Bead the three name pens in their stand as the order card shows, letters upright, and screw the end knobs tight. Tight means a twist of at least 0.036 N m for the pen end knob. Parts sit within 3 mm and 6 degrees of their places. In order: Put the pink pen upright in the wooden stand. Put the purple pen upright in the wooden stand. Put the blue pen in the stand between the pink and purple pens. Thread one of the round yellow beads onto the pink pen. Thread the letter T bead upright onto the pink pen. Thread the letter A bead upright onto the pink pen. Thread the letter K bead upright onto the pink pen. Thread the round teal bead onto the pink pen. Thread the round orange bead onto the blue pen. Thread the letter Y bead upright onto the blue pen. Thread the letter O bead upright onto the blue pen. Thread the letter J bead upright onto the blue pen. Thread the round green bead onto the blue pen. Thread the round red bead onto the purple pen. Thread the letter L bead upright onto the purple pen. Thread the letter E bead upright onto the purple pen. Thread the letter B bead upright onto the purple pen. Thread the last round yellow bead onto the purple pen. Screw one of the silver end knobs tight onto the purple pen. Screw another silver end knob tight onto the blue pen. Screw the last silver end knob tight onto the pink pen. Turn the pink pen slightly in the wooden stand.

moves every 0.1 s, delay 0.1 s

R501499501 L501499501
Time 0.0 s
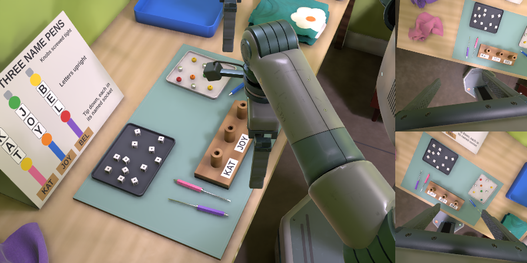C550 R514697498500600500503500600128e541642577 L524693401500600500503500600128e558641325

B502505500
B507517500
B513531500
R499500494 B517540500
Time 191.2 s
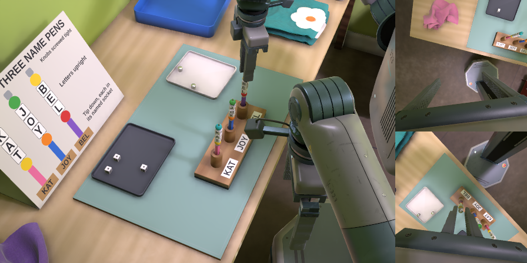C550 R526727490500600500542500409023e544637570 L538693371500600500503500600128e567646294

R501500501499421500500
R501499500500421500500
R501499500500421500500e494517504
R501499500500422500500
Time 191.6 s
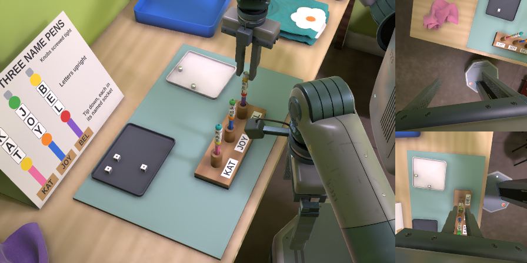C550 R526727490500600500596500472023e543643572 L538693371500600500503500600128e567646294

R501500501500422500500e495516504
R501500500500422500500
R501500501500421500500e495516503
R501499500500421500500
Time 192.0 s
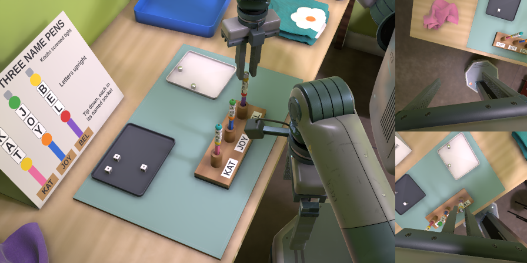C550 R526727490500600500584500554023e541648573 L538693371500600500503500600128e567646294

R501499500500421500500e495515502
R501499500500422500500
R501500501500422500500e495514501
R501500501500422500500
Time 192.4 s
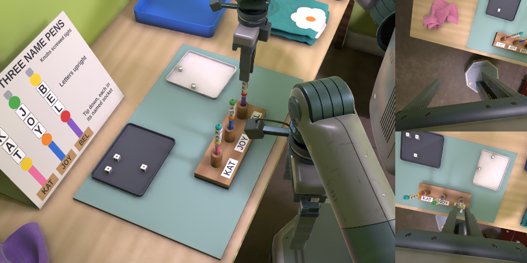C550 R526727490500600500514500599023e540653574 L538693371500600500503500600128e567646294

R501500501500422500500e496514501
R501499501500425500500
R501499500500445500500
R501499500500468500500
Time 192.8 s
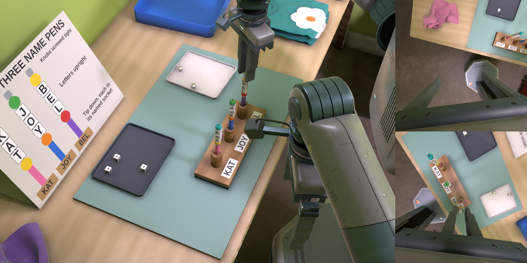C550 R526727490500600500443500582023e539656574 L538693371500600500503500600128e567646294

hold
hold
hold
hold
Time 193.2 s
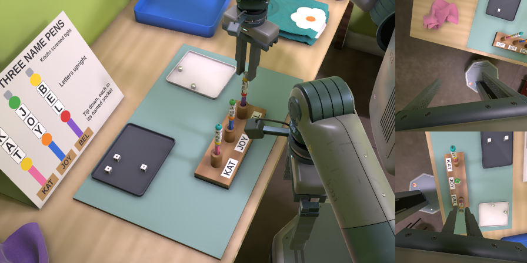C550 R526727490500600500423500564023e538658574 L538693371500600500503500600128e567646294

R501500501500500500495
hold
R501500501500500500495
hold
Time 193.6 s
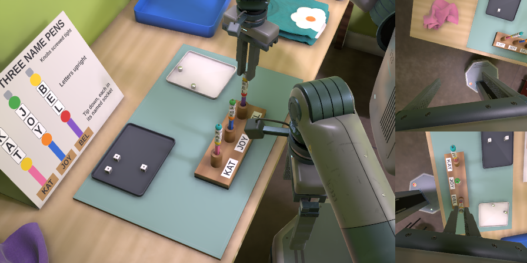C550 R526727490500600500423500563014e538658574 L538693371500600500503500600128e567646294

R501499500500500500496
hold
R501499500500504500496
R501499500500524500500e501494499
R501500500500547500500
R501500500500565501500e503488499
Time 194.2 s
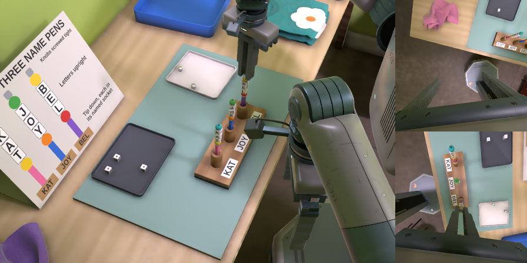C550 R526727490501600500431500572013e538656574 L538693371500600500503500600128e567646294

R501500501500574501500
R501500501500577500500e505485499
R501500501500578500500
R501500501500578500500
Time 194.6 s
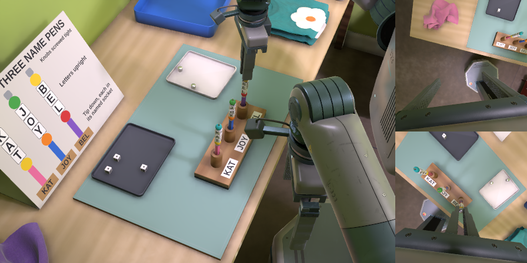C550 R526727490500600500502500600013e540652574 L538693371500600500503500600128e567646294

R501499500500579500500e504485497
R501499500500579500500
R501499500500579500500e505483497
R501500500500578500500
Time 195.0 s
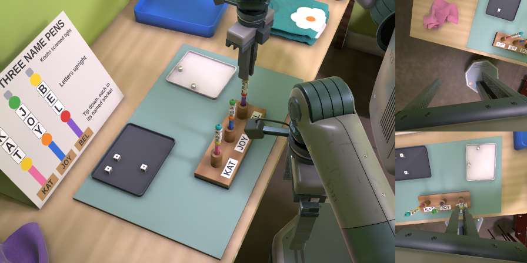C550 R526727490500600500577500564013e541647573 L538693371500600500503500600128e567646294

R501499501500578500500e505484497
R501499501500578500500
R501499501500579500500e505483496
R501499500500579500500
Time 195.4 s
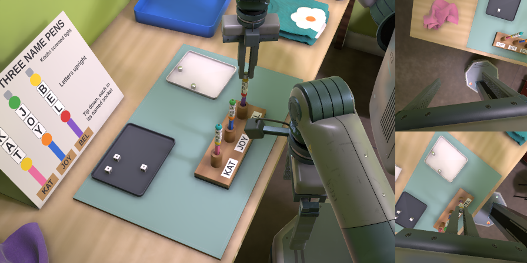C550 R526727490500600500599500484013e543642572 L538693371500600500503500600128e567646294

R501499500500579500500e505482494
R501499500500578500500
R501499500500578500500e506481493
R501499501501578500500
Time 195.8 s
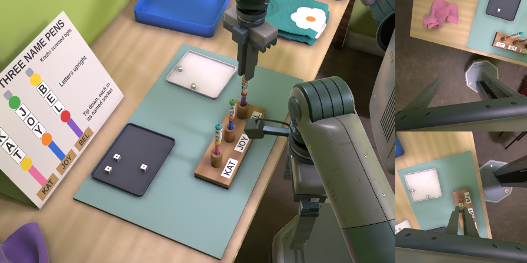C550 R526727490501600500552499415013e545637570 L538693371500600500503500600128e567646294

R501499501501578500500
R501499501501579500500e506480490
R501499501500580500500
R501499500500577501500
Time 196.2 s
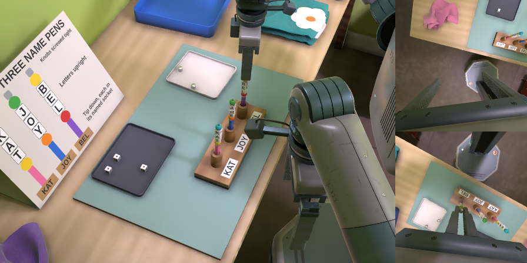C550 R526727490501600500481500402013e546632568 L538693371500600500503500600128e567646294

R501499501500557501500e505484491
R501499501501533500500
hold
hold
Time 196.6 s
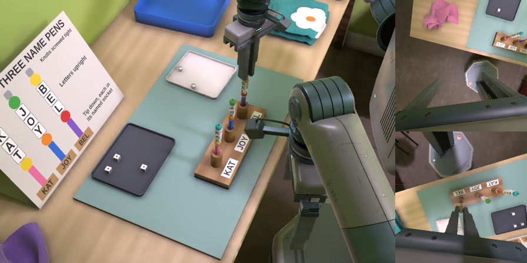C550 R526727490500600500422500437013e548626565 L538693371500600500503500600128e567646294

hold
hold
R501499500500500500490
hold
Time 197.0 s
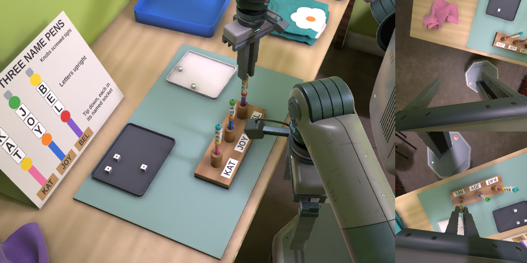C550 R526727490500600500421500439013e548626565 L538693371500600500503500600128e567646294

hold
R501499501500502500500
R501499501500510500500
R501500501500520500500
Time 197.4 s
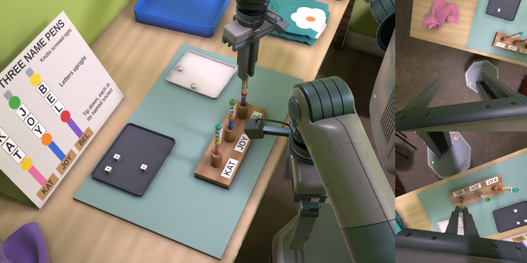C550 R526727490500600500420501440013e548626565 L538693371500600500503500600128e567646294

R502500501500527501500
R501500500500529501500
R501500500500522500500
hold
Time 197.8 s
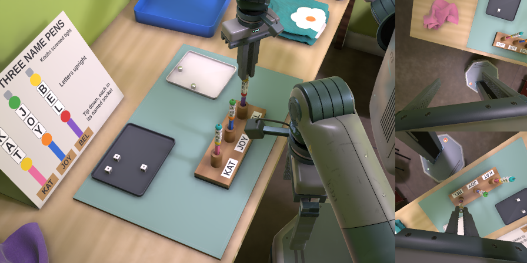C550 R526727490500600500407500463013e549624564 L538693371500600500503500600128e567646294

hold
hold
hold
hold
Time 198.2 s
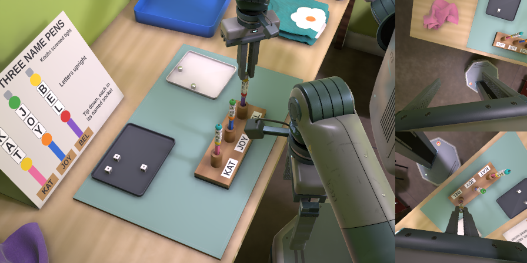C550 R526727490500600500405500470013e549624564 L538693371500600500503500600128e567646294

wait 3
R501499501500483500500e499504502
R501499501500469500500
R501499501500469501500
R501500501500480501511
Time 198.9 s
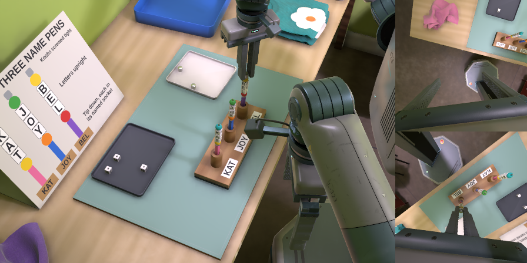C550 R526727490500600500412501453013e548625565 L538693371500600500503500600128e567646294

hold
R502500500500497500500
hold
R501498500500498500500
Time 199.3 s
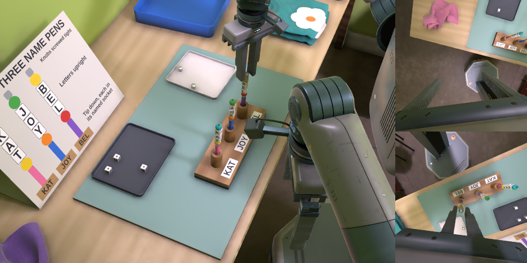C550 R526727490500600500418500442024e548626565 L538693371500600500503500600128e567646294

R500494502500487500500
R498489504500472500500
R494486508499453500500e496533523
R489487513499439500500e489560533
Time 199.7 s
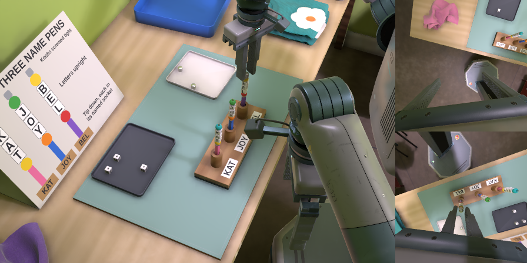C550 R526725491500600500429500429024e548629568 L538693371500600500503500600128e567646294

R483494521499431500500e486582539
R478501528500429500500e486592535
R474508533500432500500e493583530
R472513535500435500500e500564523
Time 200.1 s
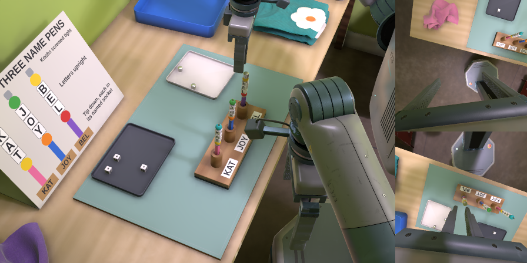C550 R521723495500600499485499401024e545647577 L538693371500600500503500600128e567646294

R471518536500437501500e506549519
R470522537500438501500e509540517
R469524537500439501500
R468527538500439501500
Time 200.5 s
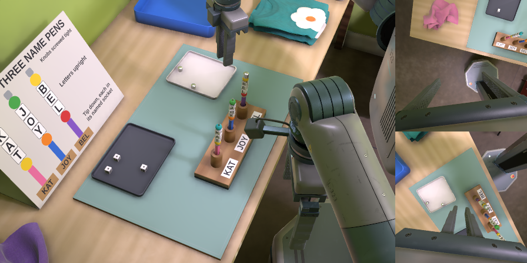C550 R511729507501600499559499420024e547668585 L538693371500600500503500600128e567646294

R467529539500440501500
R467531539501440501500
R468532538501440501500e507518507
R469533537500439501500
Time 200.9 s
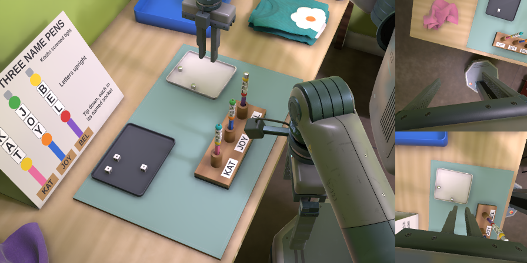C550 R500738519501600499596499472024e550676589 L538693371500600500503500600128e567646294

R470533536500439501500
R471533534500438501500
R473532531500437501500
R476531529500436501500e498512499
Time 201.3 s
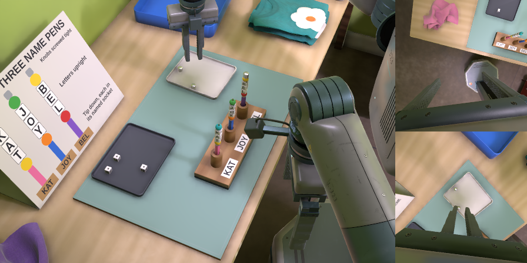C550 R490749530501600499593499538024e551682590 L538693371500600500503500600128e567646294

R479530525500440501500
R482528521500453501500
R487524516500468501500
R492516510501482501500
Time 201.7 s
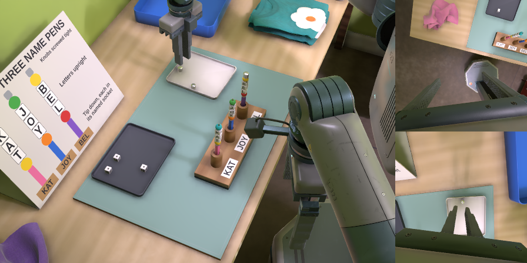C550 R483759538501600499554500584024e550685589 L538693371500600500503500600128e567646294

hold
R500503501
hold
hold
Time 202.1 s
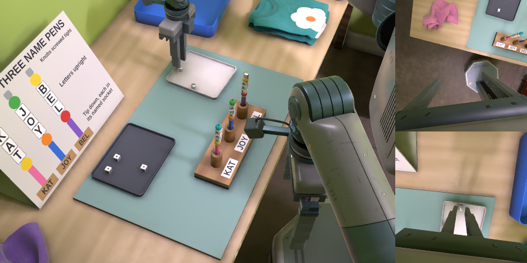C550 R481762540500600500545500589024e550686589 L538693371500600500503500600128e567646294

hold
R502508499
R502516499
R502520499
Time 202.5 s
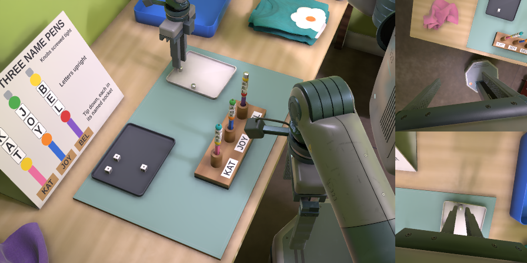C550 R482764540500600500545500589024e550687589 L538693371500600500503500600128e567646294

R502517499
R501511499
hold
R501501500
